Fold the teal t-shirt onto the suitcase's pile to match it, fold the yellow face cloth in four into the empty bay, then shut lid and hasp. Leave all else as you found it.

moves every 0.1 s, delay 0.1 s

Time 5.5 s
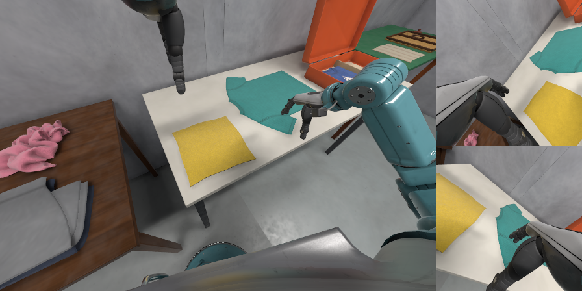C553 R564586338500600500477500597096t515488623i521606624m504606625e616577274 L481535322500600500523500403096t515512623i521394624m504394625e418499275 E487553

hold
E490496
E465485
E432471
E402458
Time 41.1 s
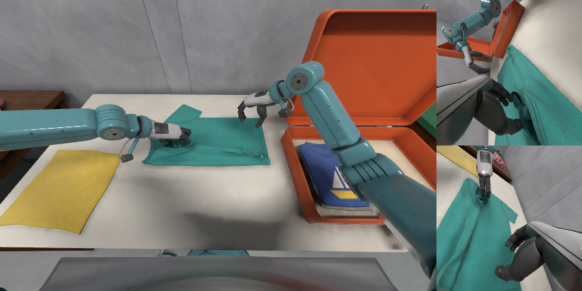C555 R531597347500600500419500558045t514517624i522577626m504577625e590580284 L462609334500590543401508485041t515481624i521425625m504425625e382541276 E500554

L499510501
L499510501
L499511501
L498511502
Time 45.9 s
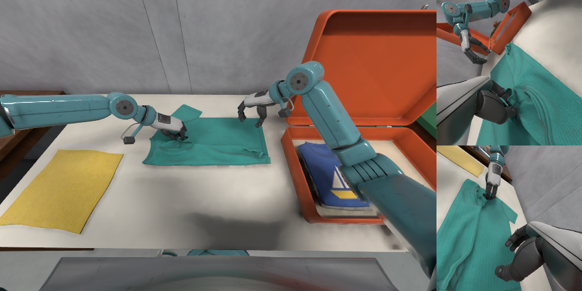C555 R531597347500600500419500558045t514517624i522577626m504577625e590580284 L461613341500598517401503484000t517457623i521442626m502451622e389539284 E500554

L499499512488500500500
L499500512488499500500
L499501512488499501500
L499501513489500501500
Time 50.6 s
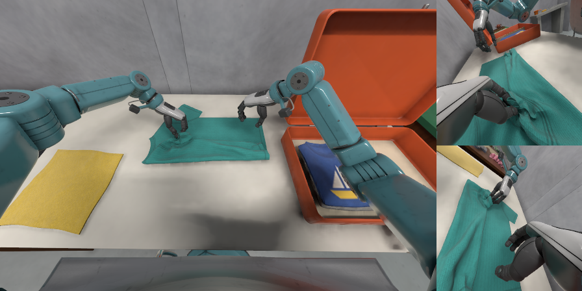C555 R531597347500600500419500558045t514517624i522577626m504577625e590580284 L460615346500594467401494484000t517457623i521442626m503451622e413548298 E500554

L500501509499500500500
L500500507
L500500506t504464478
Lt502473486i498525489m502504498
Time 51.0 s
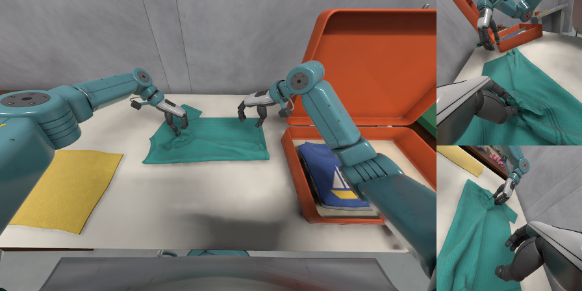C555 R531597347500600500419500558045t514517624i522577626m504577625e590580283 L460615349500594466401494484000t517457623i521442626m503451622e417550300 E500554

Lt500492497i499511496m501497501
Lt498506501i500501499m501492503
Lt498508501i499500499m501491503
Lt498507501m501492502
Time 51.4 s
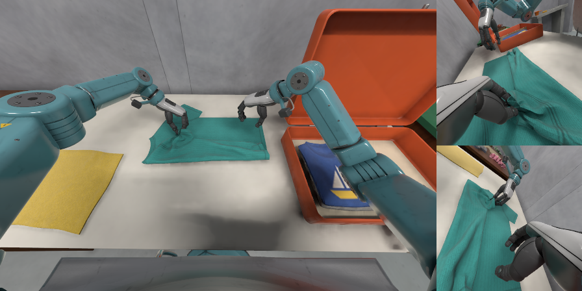C555 R531597347500600500419500558045t514517624i522577626m504577625e590580284 L460615350500594466401494484000t517459624i521442626m504447624e419550300 E500554

Lt499506501m500497501
Lt499501500
Lt500502500i500497500m500499500
Lm500498499
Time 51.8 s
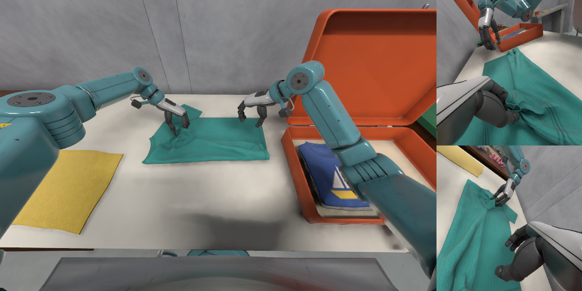C555 R531597347500600500419500558045t514517624i522577626m504577625e590580284 L460615350500594466401494484010t515466625i521442625m504441626e419550300 E500554

hold
hold
Lt500502500i500498500m500498500
Lt500504500i500496500m500496500
hold
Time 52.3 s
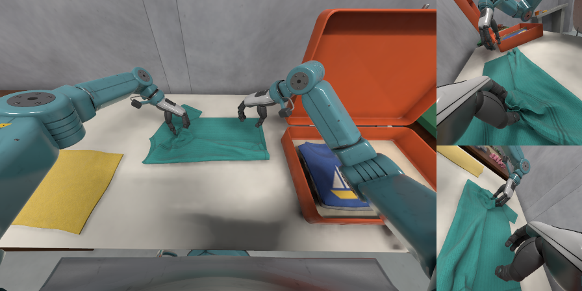C555 R531597347500600500419500558045t514517624i522577626m504577625e590580283 L460615350500594466401494484014t515468624i521439625m504439625e419550300 E500554

Li500498500
Lt500502500i500498500m500498500
Lt500503500i500497500m500497500
hold
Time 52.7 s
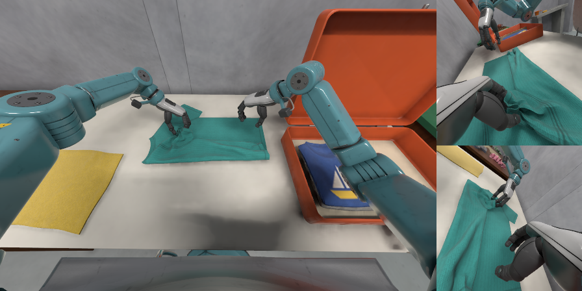C555 R531597347500600500419500558045t514517624i522577626m504577625e590580283 L460615350500594466401494484023t515472624i521434625m504434625e419550300 E500554

hold
Lt500502500i500498500m500498500
Lt500504500i500496500m500496500
hold
Li500498500
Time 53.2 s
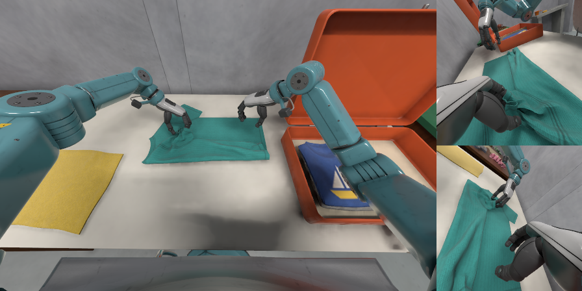C555 R531597347500600500419500558045t514517624i522577626m504577625e590580283 L460615350500594466401494484030t515476624i521430625m504430625e419550300 E500554

Lt501502500i500498500m500498500
Lt501504500i500497500m500497500
hold
hold
Lt500501500
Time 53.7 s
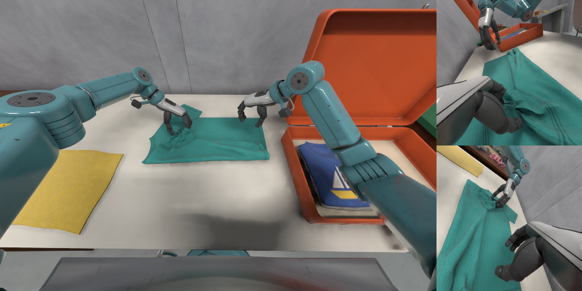C555 R531597347500600500419500558045t514517624i522577626m504577625e590580283 L460615350500594466401494484038t515480624i521427625m504427625e419550300 E500554

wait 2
R499501498500499500500m500501500 L500497500i500499500m500499500
R499503497500497500500t501499500i500501500 L500494501502500500500t500501500
R499504496500496500500m500501500 L500492501503500500500i500499500
R499505495500495500500t500498500i500502500m500502500 L500491500503500500500t500502500i500498500m500498500e490489498
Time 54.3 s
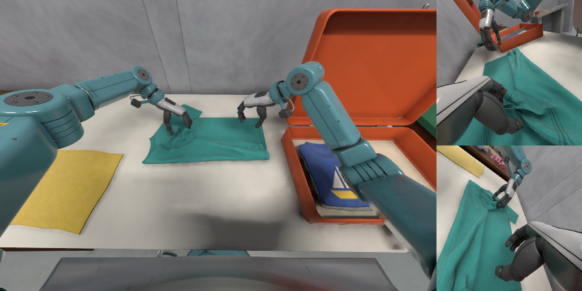C555 R531598346500600500417500556045t515517624i522577626m504577625e590580283 L460614350500594467401494484040t515481624i521426625m504425625e418549300 E500554

R498506494500494500500 L501489500504500500500m500499500
R498506493500494500500t500498500i500502500m500502500 L501489500505500500500t500502500i500498500m500498500
R497506493500494500500 L501491500505500500500
R497507493500493500500t500498500i500502500m500502500 L500492500505500500500t500502500i500498500m500498500
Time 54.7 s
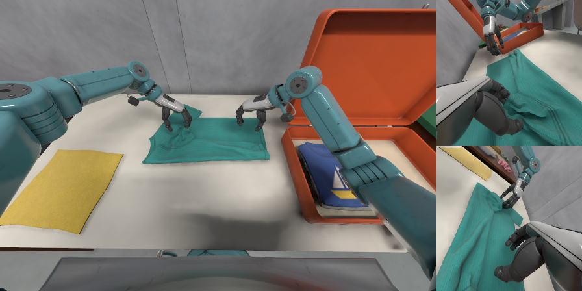C555 R530600344500600500413500550049t515515624i522579626m504579625e590581282 L460609350499596473401495484044t515482624i521424625m504424625e413545299 E500554

R498508492500492500500t500498500 L500494499505500500500t500502500
R498508492500492500500t500498500i500502500m500502500 L501497497505500500500t500503500i500498500m500498500
R497507492500493500500t500498500 L502500494506501500500t500503500i500498500m500498500
R497507492500493500500t500498500i500502500m500502500 L502500491507501499500i500498500m500498500
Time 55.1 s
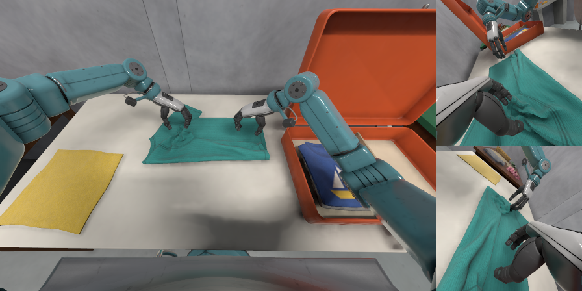C555 R529603341500600500408500540053t515513624i522581626m504581625e591582281 L461607350499598480401496483048t515485624i521422625m504422625e408542297 E500554

R498507492500492500500t500498500 L502500487506501499500t500503500i500497500m500497500
R498507492500492500500t500498500i499502500m500502500 L503501483506501500500
R498507493499493500500t500498500 L504502481506501500500t500503500i500497500m500497500
R497507493499494500500t500498500i500502500m500502500 L504503480505501500500e484493489
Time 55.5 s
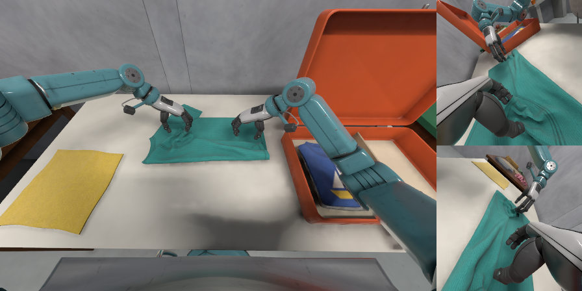C555 R528606337500600500404500528058t515510624i521583626m504583625e591584280 L462608344499600491401498485055t515488624i521419625m504418625e398540291 E500554

R497506493500495500500 L503503481505501499500t500503500i500497500m500497500e486493490
R498505494500495500500t500498500i500502500m500502500 L503503482504501499500
R499504496500495500500m500501500 L503503484504501500500t500502500i500498500m500498500
R499504497500496500500 L503503487503501500500
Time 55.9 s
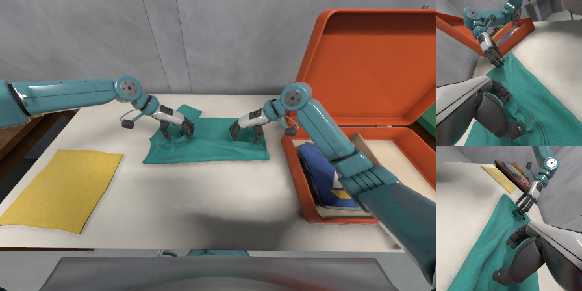C555 R527609335500600500402500521061t515509624i521585626m504585625e591584279 L463609337500600497401500486060t515491624i521416625m504416625e394538288 E500554

hold
L500501497
R500500500
hold
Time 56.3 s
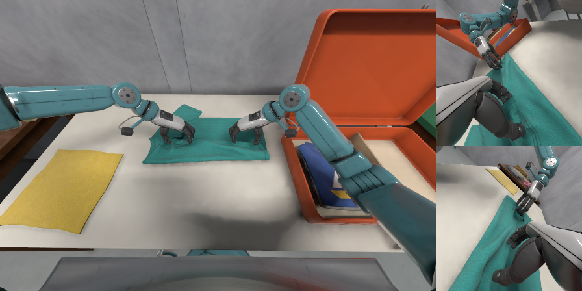C555 R526610334500600500402500518062t515508624i521585626m504585625e591585279 L464610334500600500401500487062t515491624i521415625m504415625e392537287 E500554

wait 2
R500502500500499500500 L500501497500501500500
R500503499500498500500 L500501493
R500505498500497500500 L500502490500502500500
R500506498500497500500 L500503490500503500500
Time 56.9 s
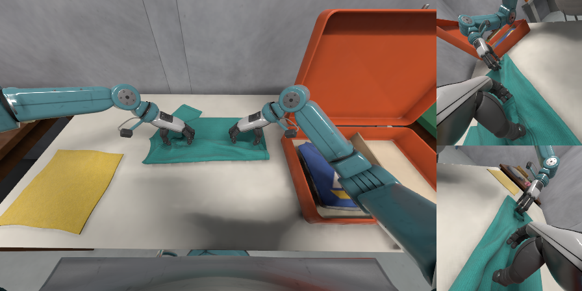C555 R526611333500600500401500516062t515508624i521585626m504585625e591585279 L464610332500600500401500488062t515491624i521415625m504415625e391538286 E500554

R500508499500497500500 L500505491500504500500
R500508499500496500500 L500506493500504500500
R500508498500496500500 L500507496500503500500
R500508498500496500500 L500509499500502500500
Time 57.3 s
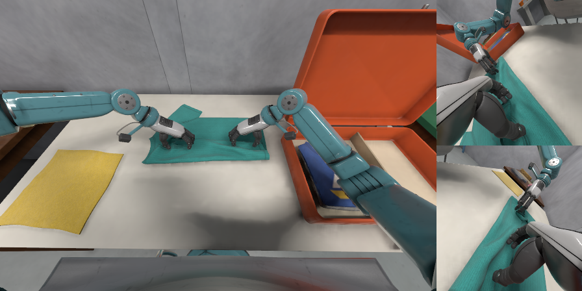C555 R527614333500600500401500511062t515508624i521585626m504585625e590585278 L464612329500600500400500493062t515491624i521415625m504415625e390539285 E500554

R500508498500496500500 L501510500500502500500
R500507499500497500500 L501510500500502500500
R500506499500497500500 L500509500500502500500
R500504499 L499508500
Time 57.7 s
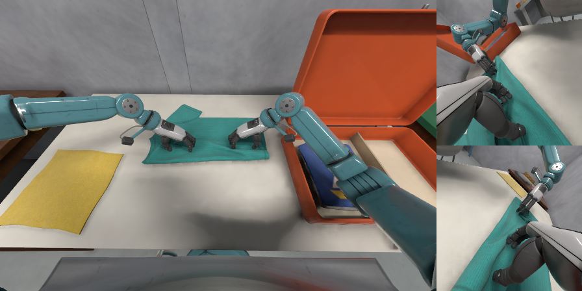C555 R527617332500600500400500506062t515508624i521585626m504585625e590586278 L464616328500600500400500496062t515491624i521415625m504415625e391541286 E500554

R500502499500499500500
L500502500
R500500500
hold
Lm501499500
R500500498 L500500498
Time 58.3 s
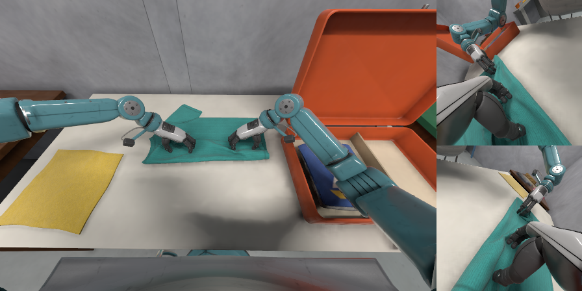C555 R527618332500600500400500504063t515508624i521586626m504585625e590586278 L464618329500600500400500497062t515491624i521415625m504415625e392543286 E500554

R500500496 L500500496
R500500493 L500500495m500500501
R500500492 L500500494e498496499
R500501491 L500500492e498495499
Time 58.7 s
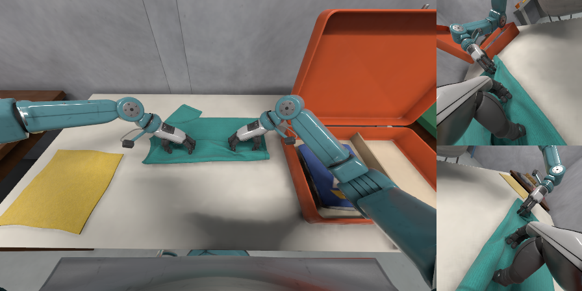C555 R526618330500600500400500504063t515508624i521586626m504585625e591587277 L464618327500600500400500497062t515492624i521415625m504414625e391542285 E500554

R500501491 L500500492
R500500490 L500501492
R500500490 L500501492
R500500491 L500500492
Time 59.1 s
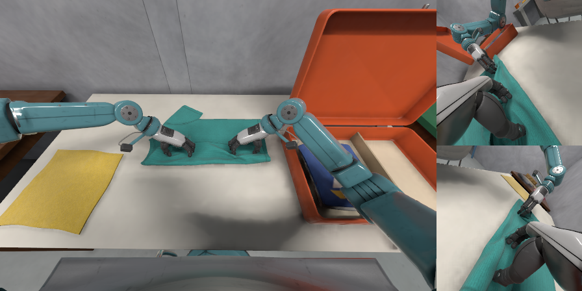C555 R526618326500600500400500504063t515508624i521586626m504585625e592588274 L464618324500600500400500497062t515492624i521415625m504414626e390541284 E500554

R500500492 L499500493m500500499
R500501493 L500501495
R500501494 L500501496
L500500497
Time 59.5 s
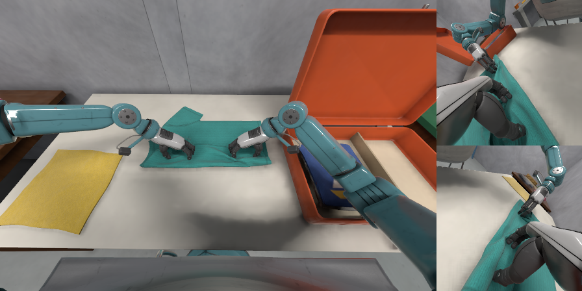C555 R526618322500600500400500504063t515508624i521586626m504585625e594589272 L464618321500600500400500497062t515492624i521415625m504414625e388540283 E500554

R500500499
hold
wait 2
R500497500t501501500 L500496500m500500501
R500494500t501500500 L500492500t501499500
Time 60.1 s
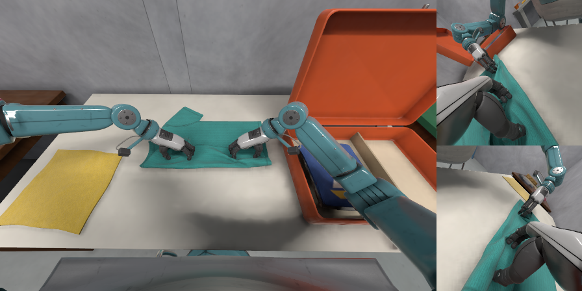C555 R526617322500600500400500504062t515508624i521586626m504585625e594589272 L464617320500600500400500497062t515492624i521415625m504414625e388540283 E500554

R500491500t501506500i500497500m500498500 L500489500i500501500m500501500
R501490500t501512500i500493500m500496500 L500487500t500499500m500502500
R501489500t501519498i500488499m500493499 L500486501t500496500i500503500
R502489501t499499500i501500500m500499500 L500486501t500498500i500502500m500502500
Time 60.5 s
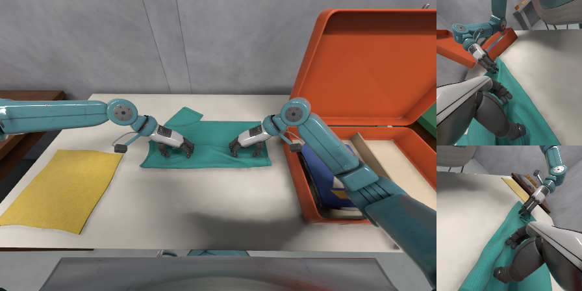C555 R527614322500600500400500504051t516516625i521581626m504583625e594588273 L464613320500600500400500497060t515491624i521416625m504415625e387538282 E500554

R502489501t499491500i500505500 L500487501t500494500i500504500m500502500
R503491501t499492500i500503500m500500501 L500488501t500498500i500502500m500503500
R504493502t500497500i500501500m500499500 L500490503499499500500t500495500i500504500e501493501
R506495504500501500500t500502500i500497500m500497500 L499492506498498500500t500499500i500502500m500502500
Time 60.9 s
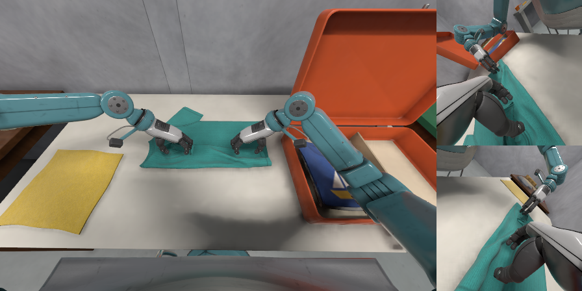C555 R528610322500600500400500504053t515513624i521581625m504581626e595586274 L464607321500600500400500497053t515486624i521419625m504418626e387536282 E500554

R508495505500502500500t500504500m500499499 L498494511497497500500t500496500i500503500m500502500
R510496507t501511499i500494499m500497499 L497494515497496500500t500488498i500508499m500505499
R512497508500502500500t500501500i500499500m500499500 L496495517497496500500t499500500i500501500m500501500
R514498509t500510499i500493499m500495500 L495496519497497500500t500492499i500506499m500504499
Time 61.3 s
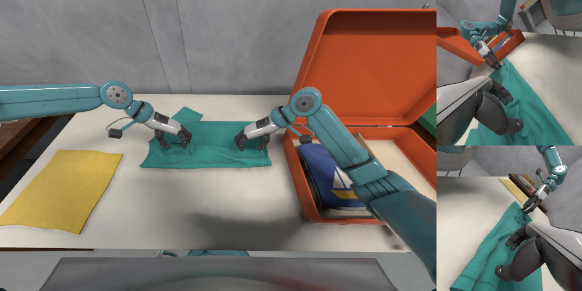C555 R531608325500600500400500506043t516520624i521577625m504579625e597585275 L463604326500600496400500492040t515479624i521425625m504422625e388535283 E500554

R514498509500501500500t499499501i500499501m500499501 L496497520498498500500t500503500i500499500m500502500
R513499509500501500500t500502500i500498500m500499500 L496498519498497501500t500498500i500502500m500501500
R511500508500501500500t501510498i500493499m500496499 L496499517t501492499i500506500m500503500
R509499506500501500500t500498500i500499500m500497500 L497500513499498500500t500500501i500500501m500500501e507499506
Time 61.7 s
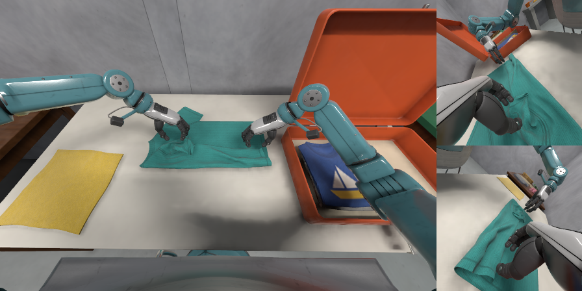C555 R537607328500600500400500508039t515522624i521574625m504576625e599583275 L461603334500600492401499488038t515478624i521427625m504424625e391536286 E500554

R506499504 L498500508t500504500i500498500m500502500
Lt499506501
hold
hold
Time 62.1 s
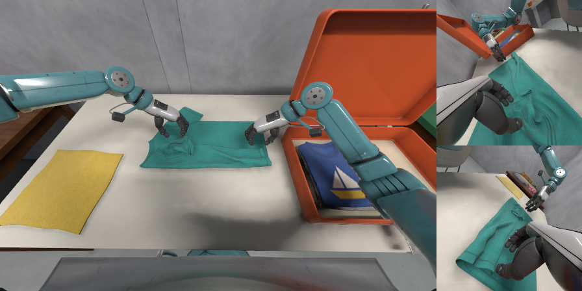C555 R539607330500600500400500509039t515520624i521574625m504574625e599582275 L460603336500600492401499487039t515480624i521426625m504426625e393536287 E500554

R500502500 L504500498
R500503499 L509501495501501500500t500499500i500501500m500501500
R501504499 L513501493
R501505499 L514502491502501500500t500498500i500502500m500502500
R501506499 L515503491502501500500t500495499m500501500
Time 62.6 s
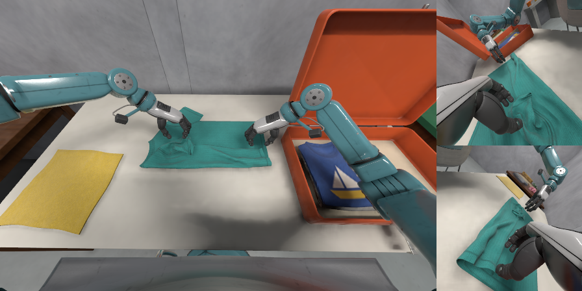C555 R539608330500600500400500509039t515520624i521574625m504574625e599583274 L463604335500600493401499487038t515480625i521427625m504427625e393536288 E500554

R501507499 L516505490502501500500t500498500m500501500
R502507499 L515506491502502500500t500496499i500501500
R502507499 L513507491503502500500t501492498i500505499m500503499
R501507499t500501500 L511508492503502500500t500499500i500501500m499500500
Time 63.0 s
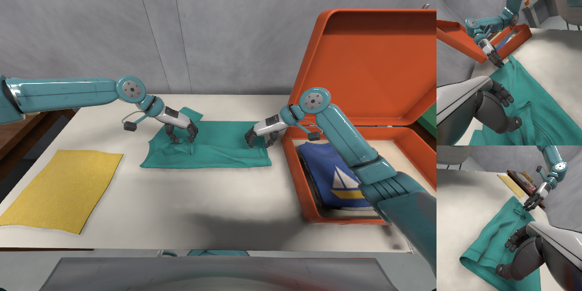C555 R540611329500600500400500509039t515520624i521574625m504574625e600584273 L470605331500600496401499489033t515476624i521428625m504428625e395535289 E500554

R501507499 L509509493t500495500i500503500m500502500e503499502
R502507499 L506510494502501499500t499504501i500499501m500501501e503500502
R502506499i500499500 L504511495t500498500i500502500m500501500
R501506499 L502512497t500504500i500499500
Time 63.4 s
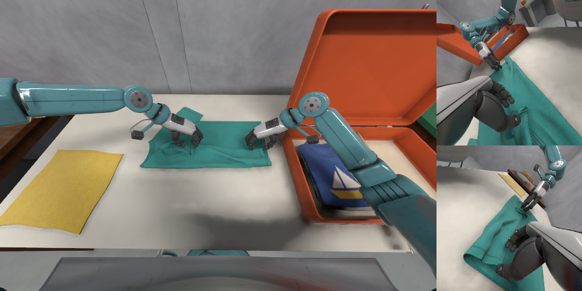C555 R540614329500600500400500509038t515520624i521574625m504574625e600585272 L474609328500600499400500491027t515472624i521431625m504430625e396536290 E500554

R501505499 L501513498
R501504499 L500512499
R501503499 L500510499
R500502500
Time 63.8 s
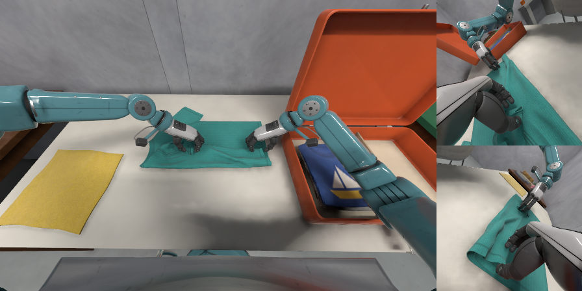C555 R541616328500600500400500509038t515520624i521573625m504574625e600585271 L474615327500600500400500492030t515475624i521430625m504430625e396538290 E500554

R500501500 L500502500
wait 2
Rt500502500i500498500m500497500 Lt500499500i500502500m500502500
Rt500504500i500497500m500499500 Lt500497500m500501500
R499500500t501514497i500491498m500495498 Lt501487497i500508498m500504499
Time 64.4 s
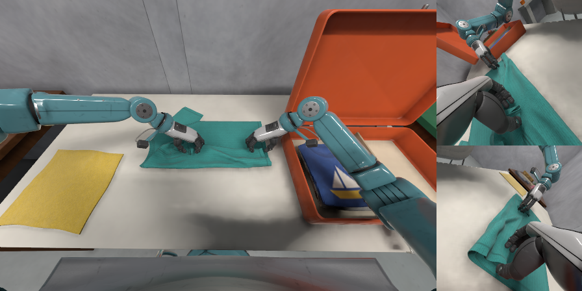C555 R541617328500600500400500509037t515521624i521572625m504573625e600586271 L474616327500600500400500492030t515476624i521430625m504430625e397539290 E500554

Rt500502500i500498500m500499500 Lt500498500i500501500m501500500
Rt501509498i500494499m500496499 Lt501491498i500506499m500504499
Rt500496501i500502501m500500501 Lt499505502i500498501m500500501
Rt500501500i500499500m500499500 Lt500497500i500502500m500501500
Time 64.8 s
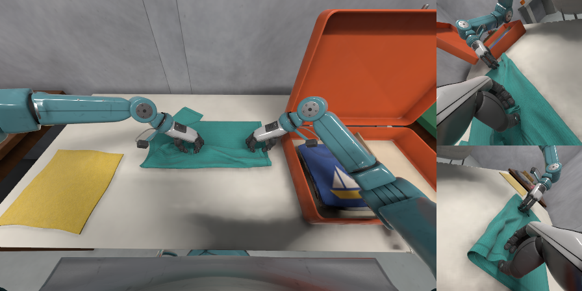C555 R541617328500600500400500509025t515528623i521567625m504570625e600586271 L474616327500600500400500492020t516469623i521435624m504433624e397539290 E500554

Rt499495502i500503501m500500501 Lt501487496i499509498m500505499
R499500500t500499501i500499500m500498500 Lt503475490i499516494m500509497
Rt500501500m500499500 Lt502479492i499514495
Rt501512497i500492498m500496499 L499500500t501492497i500506498m500504499
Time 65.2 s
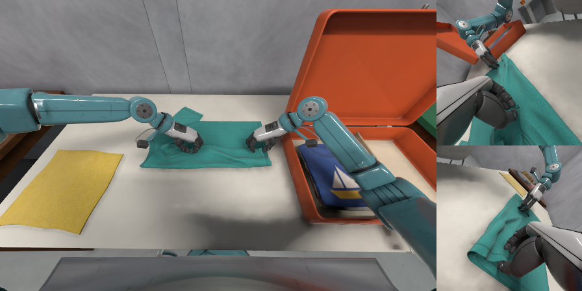C555 R541617328500600500400500509027t515526624i521567625m504569625e600586271 L474616327500600500400500492000t517456619i520445622m504438623e397539290 E500554

Rt500503500i500497500m500496500 Lt501495499m500502500
R499500500t500506498i500497499m500498499 Lt501496499
Rt499496501i500502501m500500501 Lt500498500i500505499m500501501
Rt500502500i500499500m500499500 Lt500502501i500502500m500499501
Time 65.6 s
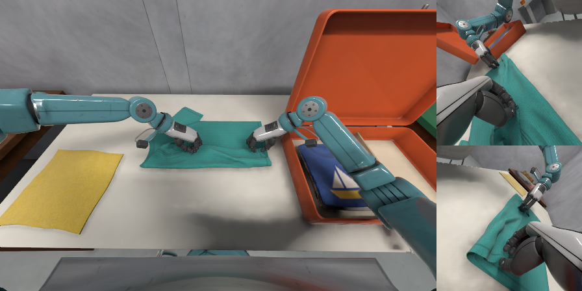C555 R540617328500600500400500509015t516534623i521562624m504565624e600586271 L474616327500600500400500492000t516454619i521444623m504443622e396539290 E500554

Rt501510497i500493498m500496499 Lt500504503i500501501m500498502
Rt500498501i500501501m500499500 Lt500505503i500500501
Rt500502500i500499500m500499500 Lt500505502i500499501
Rt499494502i500503501m500500501 Lt500504501i500498500
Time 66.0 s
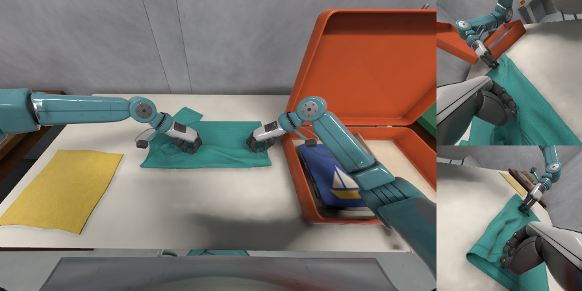C555 R540617328500600500400500509008t516538622i521559624m504563624e600586271 L474616327500600500400500492000t516458622i521444624m504441624e396539290 E500554

R499500500t500503499i500497499m500499500 Lt499505502i500497501m500499501
Rt501514495i499491497m500495498 Lt499506502i500496501
Rt500500501i500501500m500499500
Rt500504500i500499500m500498500 Lt500501500i500501500m500502500
